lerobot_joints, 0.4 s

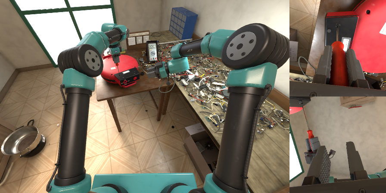R joints -7 39 89 59 57 -115, 642 -36 281, 8 92 -38, -100 9 0, 29. L joints -12 54 52 -20 78 -49, 796 192 280, 1 0 -100, 91 42 1, 21. Camera 48 -1 739, 66 -1 -75, -1 -100 0
{"right_j1.pos": -6.8, "right_j2.pos": 38.8, "right_j3.pos": 88.8, "right_j4.pos": 59.1, "right_j5.pos": 56.8, "right_j6.pos": -115.4, "right_grip.pos": 31, "left_j1.pos": -11.6, "left_j2.pos": 54.4, "left_j3.pos": 51.7, "left_j4.pos": -20.0, "left_j5.pos": 78.4, "left_j6.pos": -48.7, "left_grip.pos": 22}

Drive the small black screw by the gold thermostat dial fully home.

{"right_j1.pos": -6.8, "right_j2.pos": 38.9, "right_j3.pos": 88.7, "right_j4.pos": 59.0, "right_j5.pos": 56.8, "right_j6.pos": -115.3, "right_grip.pos": 31, "left_j1.pos": -11.1, "left_j2.pos": 55.2, "left_j3.pos": 52.3, "left_j4.pos": -19.9, "left_j5.pos": 77.0, "left_j6.pos": -82.6, "left_grip.pos": 0}
